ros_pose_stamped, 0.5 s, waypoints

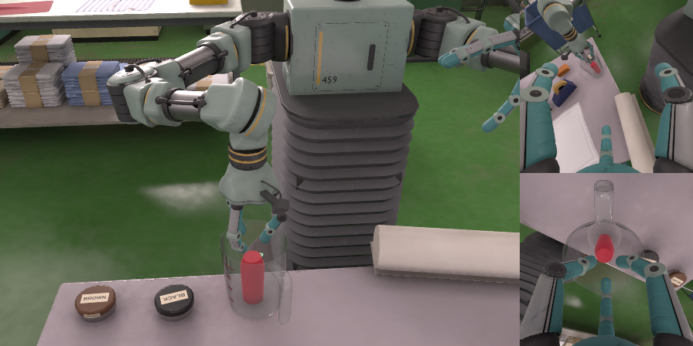R 524 -256 151, 1 0 -100, -1 -100 0, 36, tips 0 -25 147, 21 12 147, -24 13 147. L 469 90 399, -12 -78 -62, -99 6 11, 142, tips 0 82 147, 71 -41 147, -71 -41 147. Camera 1167 -278 677, -85 5 -53, 7 100 -1
right_pose: {position: {x: 0.5243, y: -0.2559, z: 0.1513}, orientation: {x: 1.000, y: -0.004, z: 0.003, w: 0.001}}
right_gripper: {position: 0.0355}
right_thumb: {thumb_x: 0.0000, thumb_y: -0.0253, thumb_z: 0.1467}
right_index: {index_x: 0.0214, index_y: 0.0124, index_z: 0.1465}
right_middle: {middle_x: -0.0237, middle_y: 0.0134, middle_z: 0.1467}
left_pose: {position: {x: 0.4693, y: 0.0903, z: 0.3988}, orientation: {x: 0.634, y: -0.639, z: 0.259, w: 0.350}}
left_gripper: {position: 0.1421}
left_thumb: {thumb_x: 0.0000, thumb_y: 0.0820, thumb_z: 0.1466}
left_index: {index_x: 0.0711, index_y: -0.0410, index_z: 0.1465}
left_middle: {middle_x: -0.0711, middle_y: -0.0411, middle_z: 0.1465}

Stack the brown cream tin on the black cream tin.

right_pose: {position: {x: 0.5280, y: -0.3675, z: 0.1743}, orientation: {x: 0.995, y: 0.044, z: 0.081, w: 0.031}}
right_gripper: {position: 0.0980}
right_thumb: {thumb_x: 0.0000, thumb_y: -0.0571, thumb_z: 0.1470}
right_index: {index_x: 0.0491, index_y: 0.0282, index_z: 0.1467}
right_middle: {middle_x: -0.0498, middle_y: 0.0284, middle_z: 0.1469}
left_pose: {position: {x: 0.4690, y: 0.0899, z: 0.3990}, orientation: {x: 0.634, y: -0.639, z: 0.260, w: 0.350}}
